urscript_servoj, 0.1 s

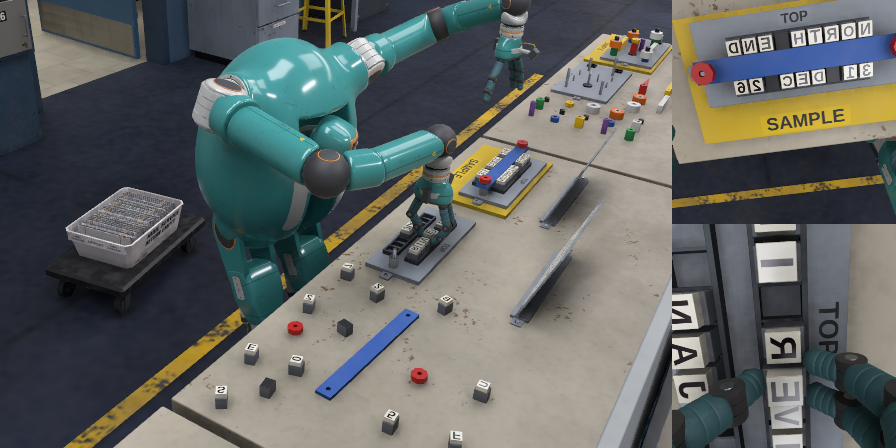R joints 93 23 -71 91 83 -91 74, 413 62 49, 0 1 -100, 98 21 0, 21, tips 0 -19 145, 12 19 146, -12 20 146. L joints -25 93 62 106 -76 114 -73, 276 517 248, 1 0 -100, 3 -100 0, 126, tips 0 75 145, 12 -74 147, -12 -74 147. Torso joints 470. Base. Camera 1284 -1199 954, -58 63 -51, 72 70 4
servoj([1.6175, 0.4022, -1.2437, 1.5860, 1.4448, -1.5827, 1.2847]) # right
rq_move(212) # right
set_thumb([0.000, -0.019, 0.145]) # right
set_index([0.012, 0.019, 0.146]) # right
set_middle([-0.012, 0.020, 0.146]) # right
servoj([-0.4304, 1.6275, 1.0884, 1.8571, -1.3278, 1.9874, -1.2662]) # left
rq_move(0) # left
set_thumb([0.000, 0.075, 0.145]) # left
set_index([0.012, -0.074, 0.147]) # left
set_middle([-0.012, -0.074, 0.147]) # left
set_torso([0.470])
set_base([0.000, 0.000, 0.0000])

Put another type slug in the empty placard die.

servoj([1.6098, 0.3991, -1.2492, 1.5838, 1.4367, -1.5757, 1.2842]) # right
rq_move(242) # right
set_thumb([0.000, -0.010, 0.142]) # right
set_index([0.012, 0.013, 0.144]) # right
set_middle([-0.012, 0.013, 0.144]) # right
set_base([0.000, 0.000, -0.0002])
